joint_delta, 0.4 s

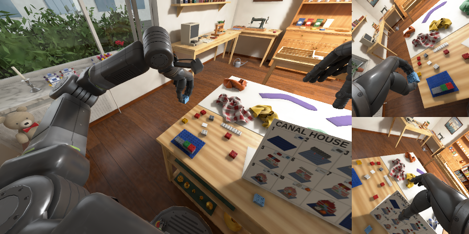R joints 118 47 -75 103 -93 94 -133, 469 -183 434, 0 0 -100, 99 17 0, 96, tips 15 -12 123, 21 106 124, 4 106 125, -13 107 122, -28 104 102. L joints 93 50 -64 117 72 -91 52, 465 176 316, 0 0 -100, -98 19 0, 25, tips 16 -27 124, 24 -67 125, 7 -67 125, -11 -43 56, -22 -42 51. Torso joints 280. Base. Head 25 42. Camera 93 34 593, 64 31 -70, 42 -91 -2

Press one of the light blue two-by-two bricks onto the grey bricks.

R499500500500500500500500 L375541451568390605513485t503466486i497518494m498518493r500500500l501500500 B500500500
